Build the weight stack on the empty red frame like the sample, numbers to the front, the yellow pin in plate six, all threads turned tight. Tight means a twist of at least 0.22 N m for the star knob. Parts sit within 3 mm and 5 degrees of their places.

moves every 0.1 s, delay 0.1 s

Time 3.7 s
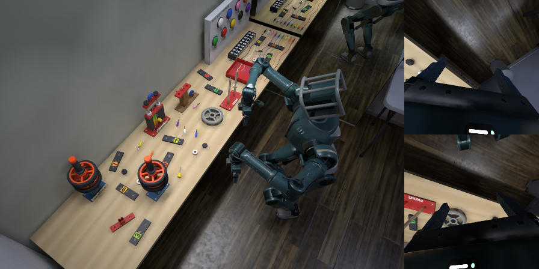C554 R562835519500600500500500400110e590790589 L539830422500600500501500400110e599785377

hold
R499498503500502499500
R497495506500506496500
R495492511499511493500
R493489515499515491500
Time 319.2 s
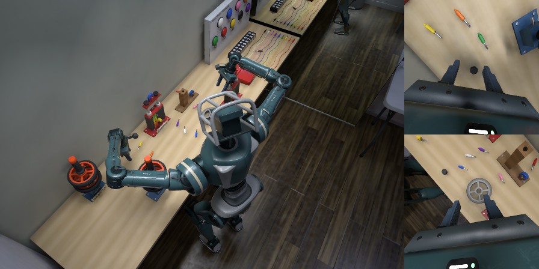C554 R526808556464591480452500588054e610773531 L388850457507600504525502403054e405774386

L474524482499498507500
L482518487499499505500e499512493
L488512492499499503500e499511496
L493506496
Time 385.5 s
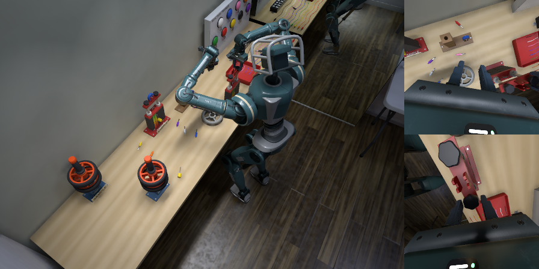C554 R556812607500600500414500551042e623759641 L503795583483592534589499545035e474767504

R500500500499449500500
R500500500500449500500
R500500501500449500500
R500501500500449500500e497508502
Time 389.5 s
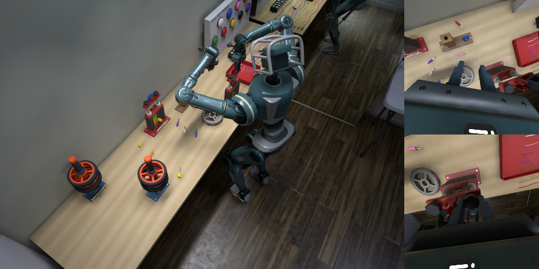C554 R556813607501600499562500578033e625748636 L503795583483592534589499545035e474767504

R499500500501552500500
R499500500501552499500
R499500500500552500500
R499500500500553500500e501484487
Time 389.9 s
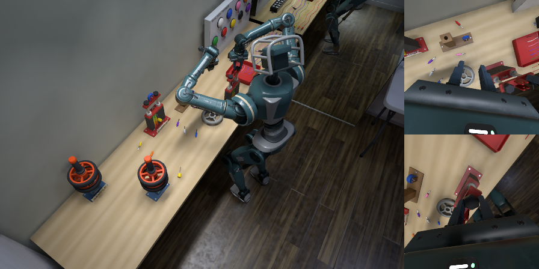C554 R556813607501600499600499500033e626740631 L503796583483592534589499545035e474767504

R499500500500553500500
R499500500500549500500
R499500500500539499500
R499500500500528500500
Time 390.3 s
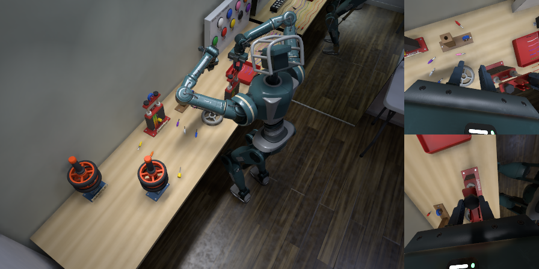C554 R556813607500600499573499432033e626734625 L503795583483592534589499545035e474767504

R499500500500514500500
hold
hold
R499500500500499500510
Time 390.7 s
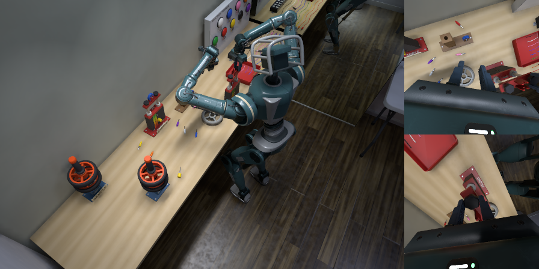C554 R556813607500600499559499419033e626733624 L503795583483592534589499545035e474767504

R499500500500499500508
hold
hold
hold
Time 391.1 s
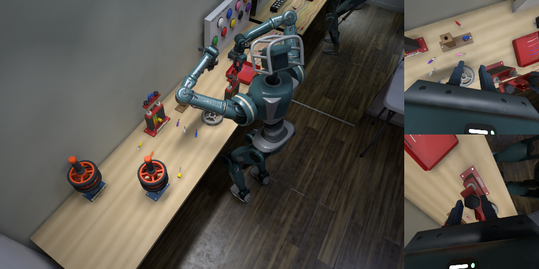C554 R556813607500600499559499420041e625733624 L503796583483592534589499545035e474767504

hold
R501501500500497500500
R501501500500487500500
R500500500500474500500
R500500500500461501500
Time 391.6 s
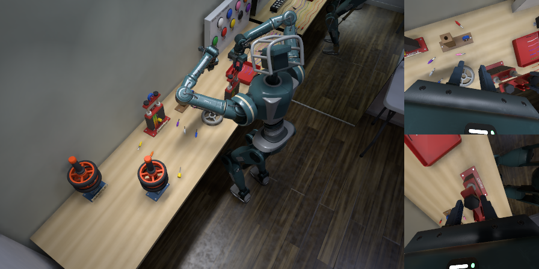C554 R556813607501600499575499433041e626735626 L503796583483592534589499545035e474767504

R500500500500452501500e501513512
R500500500500449500500
R500500500500448500500
R500500501500448501500
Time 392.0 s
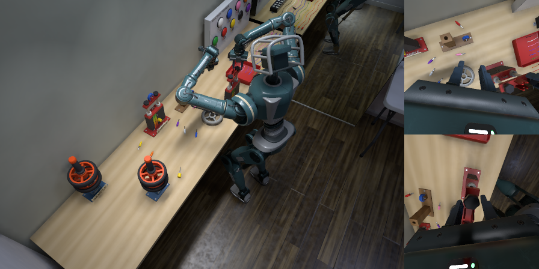C554 R556813607500600499600499494041e626740630 L503795583483592534589499545035e474767504

R500500500500448501500e500513509
R500500500500448500500
R500500500500448500500
R500500500499447500500e499512507
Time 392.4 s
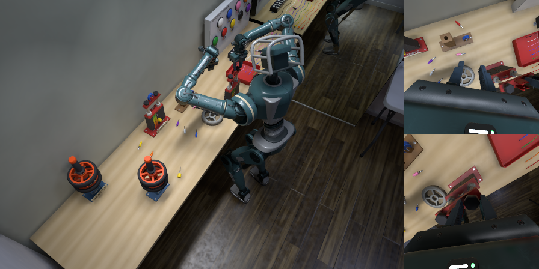C554 R556813607500600499567500574041e625748636 L503796583483592534589499545035e474767504

R500500500499448500500
R500500500500448501500
R500500500500448501500
R500500500500447500500e498510505
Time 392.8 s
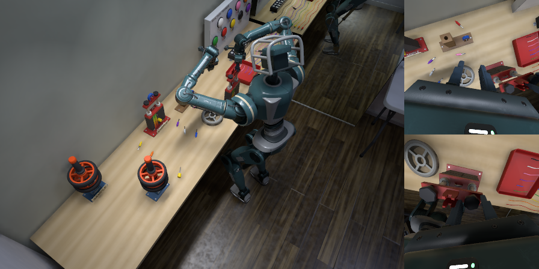C554 R556813607500600499504501600041e625752638 L503796583483592534589499545035e474767504

R500500500500448500500
R500500500500448501500
R500500500500448501500e499510505
R500500500500448500500
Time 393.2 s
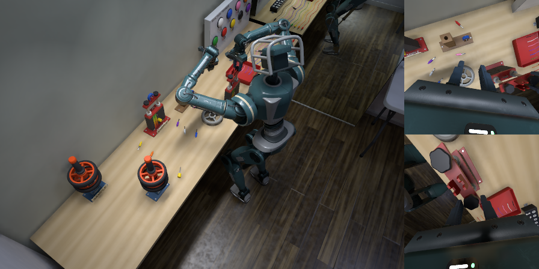C554 R556813607500600499431501573041e624757640 L503795583483592534589499545035e474767504

R500500500500447500500
R500501500499448500500e498510503
R500500501500448500500
R500500500500447501500
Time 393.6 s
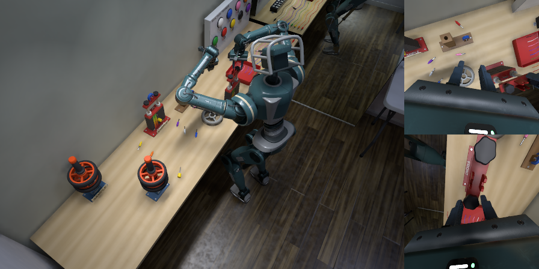C554 R556813607501600499400500491041e623763642 L503796583483592534589499545035e474767504

R500500500500448500500e498509503
R500500500500448500500
R500500500500448500500
R500501500500448500500e498507502
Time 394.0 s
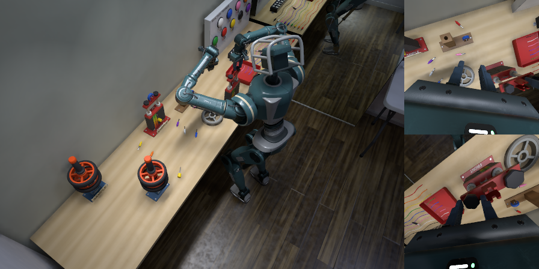C554 R556813607500600499436500423041e621767644 L503796583483592534589499545035e474767504

R500500500500451500500
R500500500500461500500
R500500500500473500500
R500500500500487500500
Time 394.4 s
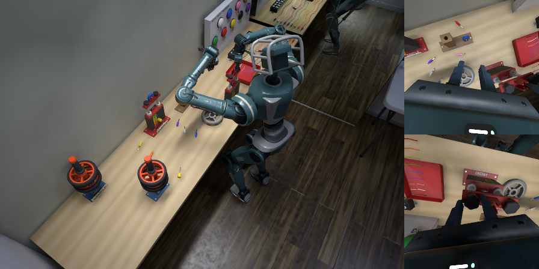C554 R556813607500600499491499400041e621770644 L503796583483592534589499545035e474767504

R500500500500496500500
hold
R500500500500500500487
hold
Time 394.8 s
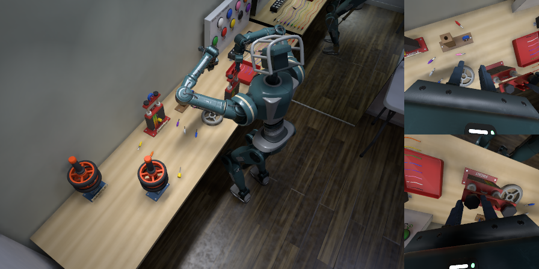C554 R556813607500600499495499400041e621770644 L503796583483592534589499545035e474767504

hold
hold
R500500501500504500500
R500500501500514500493
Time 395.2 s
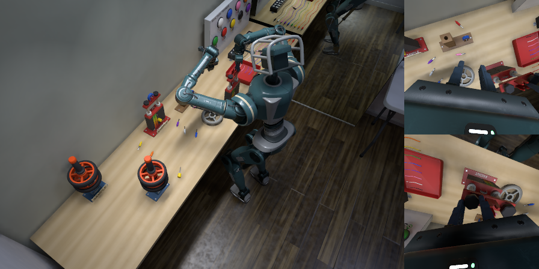C554 R556813607500600499494499400034e620770644 L503796583483592534589499545035e474767504

R500500501500526500504
R500500501500539500500e503491498
R500500501500549500500
R500500501500553500500
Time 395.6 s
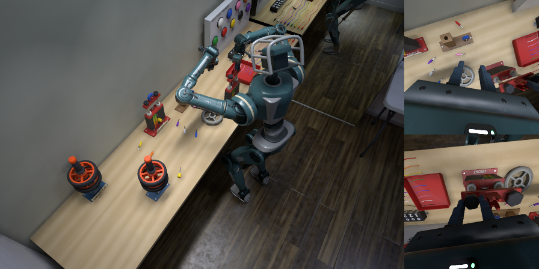C554 R556813607500600499442499418034e622767644 L503795583483592534589499545035e474767504

R500500501500553499500e503489497
R500500500500553499500
R500500500501552499500
R500500500501552499500
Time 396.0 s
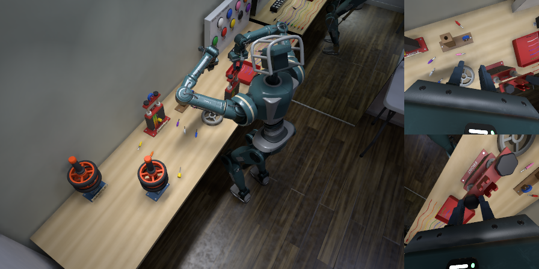C554 R556813607500600499401500486034e623763643 L503796583483592534589499545035e474767504

R500500500500553500500e503488496
R500500500500552500500
R499500500500552499500
R499500500500552499500
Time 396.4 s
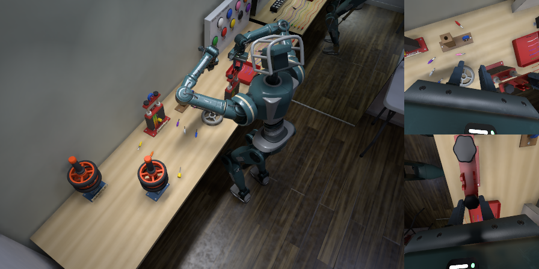C554 R556813607501600499421501561034e624759641 L503795583483592534589499545035e474767504

R499500500500553500500e502488495
R499500500500553500500
R499500500500552499500
R499500500500552499500e501487493
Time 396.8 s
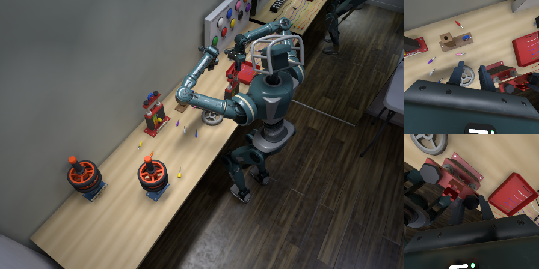C554 R556813607500600499478501598034e625755640 L503795583483592534589499545035e474767504

R499500500500553500500
R499500500501553500500
R499500500501552500500
R499500500500552499500e501485492
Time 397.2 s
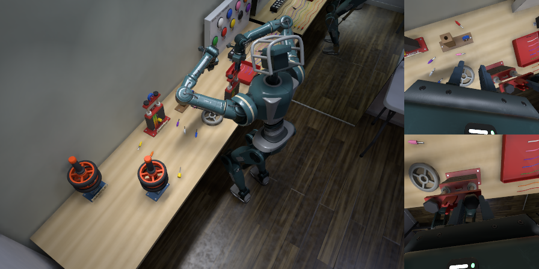C554 R556813607500600498556501583034e625750637 L503796583483592534589499545035e474767504

R499500501500552499500
R499500501501553499500
R499499501501553499500
R499499500501552499500
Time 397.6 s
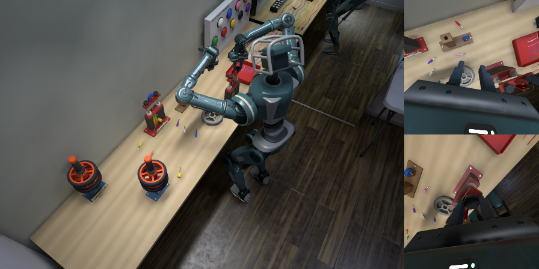C554 R556813607500600498600500508034e626742632 L503795583483592534589499545035e474767504

R499499500501552499500e500483486
R499499500500553499500
R499499500500549499500
R500499500500539499500
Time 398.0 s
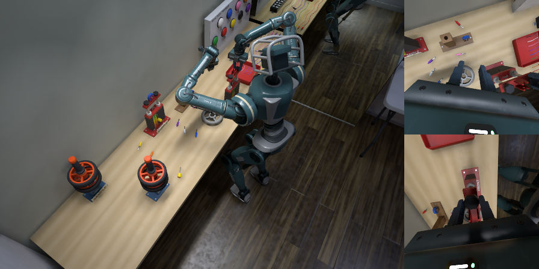C554 R556813607500600499577499436034e626736627 L503795583483592534589499545035e474767504

R500499500500527500500
R500499500500514500500
hold
hold
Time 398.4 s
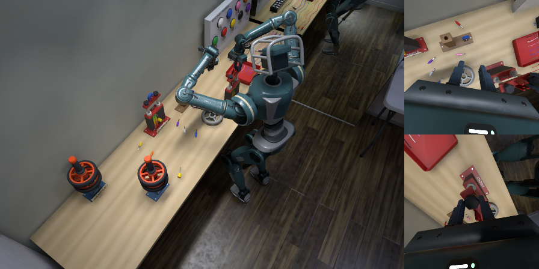C554 R556813607500600499558499419034e626734625 L503796583483592534589499545035e474767504

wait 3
R499499499
hold
hold
R499499499500500500510
R499499499500500500508
R500499500
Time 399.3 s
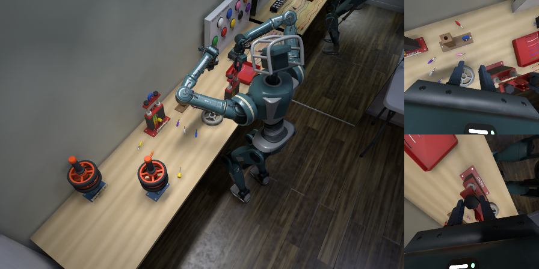C554 R556813607500600499558499419044e626734625 L503795583483592534589499545035e474767504

hold
hold
hold
hold
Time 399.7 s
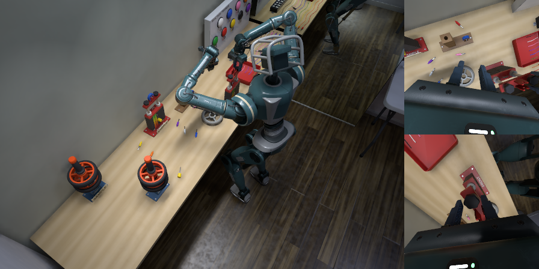C554 R556813607500600499558499419042e626734625 L503796583483592534589499545035e474767504

R500501500500492500500
R500501500500481500500
R500500500500467500500
R500500500500455501500e501511511
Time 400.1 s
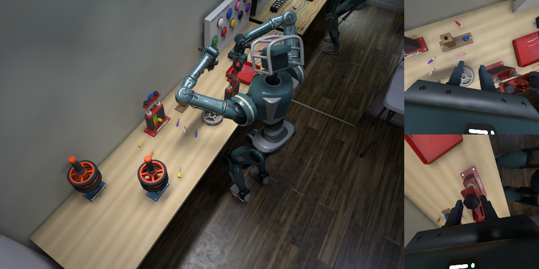C554 R556813607500600499579499439042e626736627 L503796583483592534589499545035e474767504

R500500500500449501500
R500500500500449500500
R500500500500447500500
R500500500500447501500
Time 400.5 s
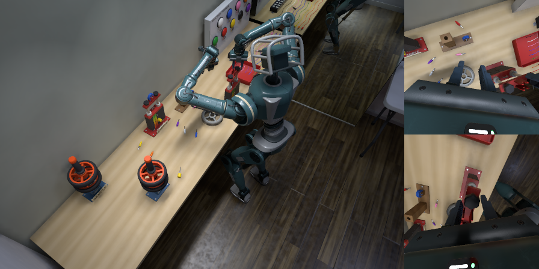C554 R556813607500600499599500513042e626743633 L503796583483592534589499545035e474767504

R501500500500448501500e500512508
R500500500500448500500
R500500499500448500500
R500500501500448501500
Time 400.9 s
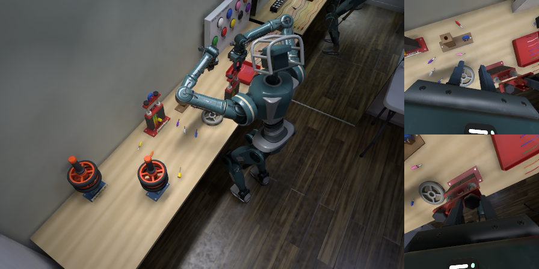C554 R556813607500600499560501580041e625749637 L503796583483592534589499545035e474767504

R500500500500448501500e499511506
R500500499500448500500
R500500500500447500500
R500501500500447500500e499511505
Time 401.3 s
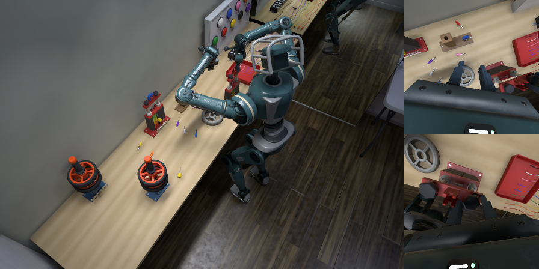C554 R556813607500600499484501599042e624754639 L503796583483592534589499545035e474767504

R501500500500447501500
R500500500500448501500
R500500500500447500500e498510504
R500500500500448500500
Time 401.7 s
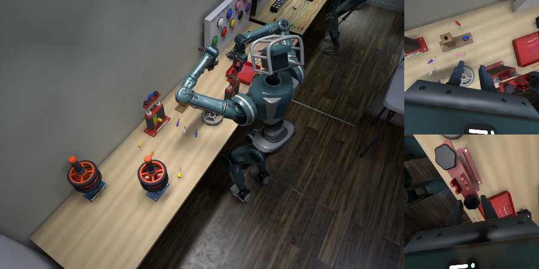C554 R556813607500600499418501558042e624759641 L503796583483592534589499545035e474767504

R500500500500447500500
R500500500500448500500e499509504
R500500501500448501500
R500500500500448500500
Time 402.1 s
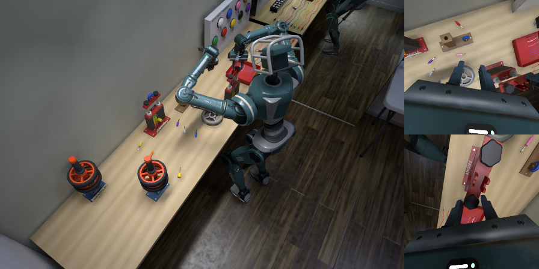C554 R556813607500600499402500481042e623764643 L503795583483592534589499545035e474767504

R500500500500448500500e497508502
R499500500500448500500
R500500500500448500500
R500500500500448500500e498508502
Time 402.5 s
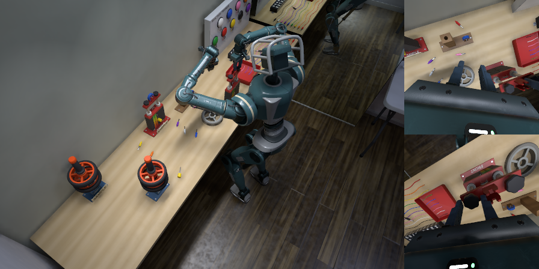C554 R556813607500600499445499417042e621768644 L503796583483592534589499545035e474767504

R500500500500455500500
R500500500500467500500
R500500500500480500500
hold
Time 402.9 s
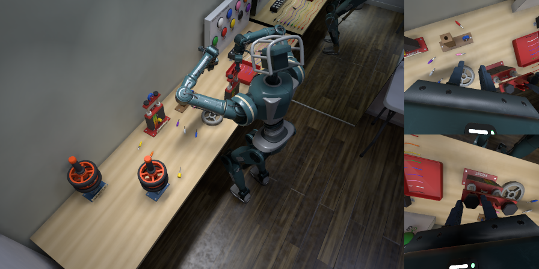C554 R556813607501600499494499400042e620770644 L503796583483592534589499545035e474767504

hold
R500500500500500500486
hold
hold
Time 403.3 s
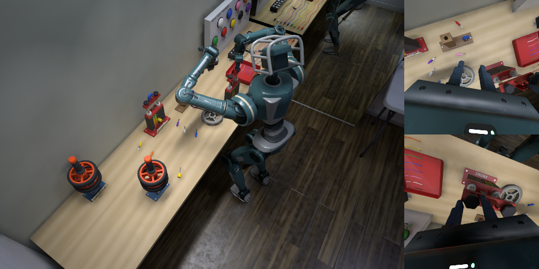C554 R556813607501600499495499400034e620770644 L503796583483592534589499545035e474767504

hold
hold
R500500500500508500494
R500500500500519500500
R500500500500533500500e503493499
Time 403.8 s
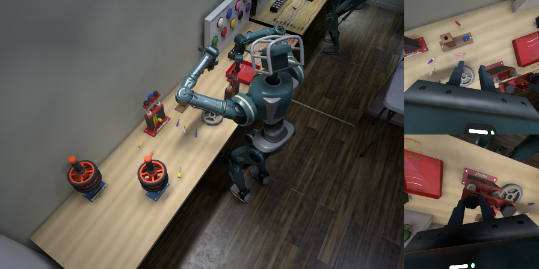C554 R556813607501600499486499401033e620770644 L503796583483592534589499545035e474767504

R500500500500545500500
R500500500500551500500
R500500500500552500500e503489497
R500500500500552499500
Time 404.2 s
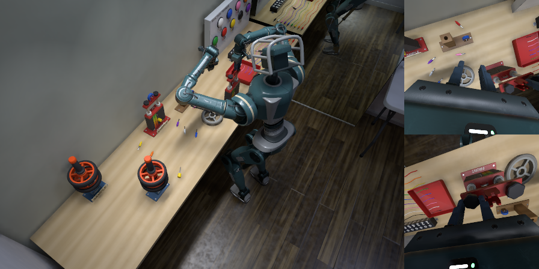C554 R556813607500600499427499432033e622766643 L503796583483592534589499545035e474767504

R500500500500552499500
R500500499500552500500
R499500499500553500500e502488496
R499500499500552499500
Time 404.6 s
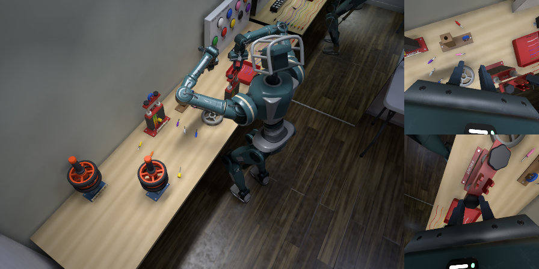C554 R556813607500600499400500505033e623762642 L503796583483592534589499545035e474767504

R499500499500553499500
R499500499500553500500
R499500499500552500500e503488495
R499500499500553500500
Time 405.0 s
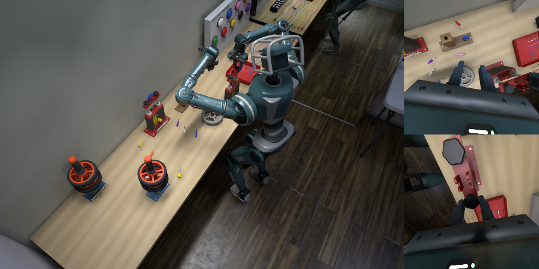C554 R556813607500600499427501568033e624759641 L503796583483592534589499545035e474767504

R499500499500553500500
R498500500500552500500e501487494
R498500500500553500500
R498500500500553500500
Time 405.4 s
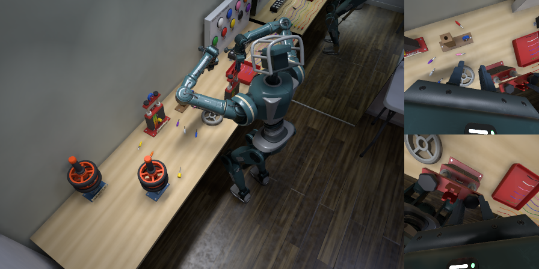C554 R556813607500600499508501600033e625752638 L503795583483592534589499545035e474767504

R499500500500552500500
R499500500500553500500e501486492
R499500500500552499500
R499500500500553499500
